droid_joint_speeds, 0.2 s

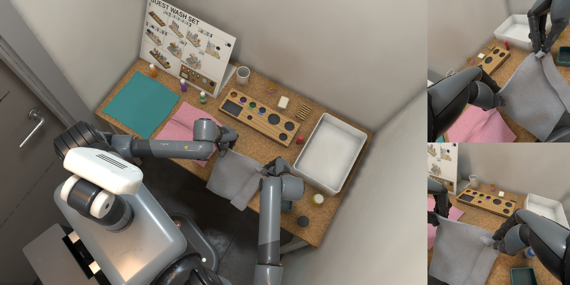R joints 16 34 -41 102 43 -57 35, 512 -61 152, -30 36 -89, 93 30 -19, 0, tips 15 38 124, 24 52 125, 6 56 126, -13 47 121. L joints 1 26 -39 113 7 -73 49, 457 99 147, -19 -13 -97, -98 1 19, 0, tips 17 -38 125, 24 -53 126, 6 -53 125, -13 -48 121. Torso joints 855. Base. Camera 123 -220 1408, 23 27 -93, 76 -64 0

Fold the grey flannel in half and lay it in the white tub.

[0.01, -0.02, -0.01, -0.05, -0.01, 0.05, -0.03, 1.00, 0.000, 0.000, 0.000, 0.000, 0.000, 0.000, 0.000, 0.000, 0.000, 0.000, 0.000, 0.000, 0.02, -0.01, 0.01, -0.04, 0.01, 0.03, -0.01, 1.00, 0.000, 0.000, 0.000, 0.000, 0.000, 0.000, 0.000, 0.000, 0.000, 0.000, 0.000, 0.000, 0.000, 0.000, 0.000, 0.00]
